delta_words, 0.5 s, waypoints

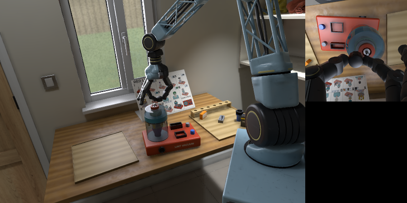R -10 407 992, -1 100 1, -99 0 -16, 27, tips 0 -27 175, 30 96 176, 0 23 177, -30 102 174. Base. Camera 699, -4 40 92, 99 10 0

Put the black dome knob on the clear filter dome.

R left 26 down 3 near 10 close 15t500514495i500500500m500481493r500506496 B500500500
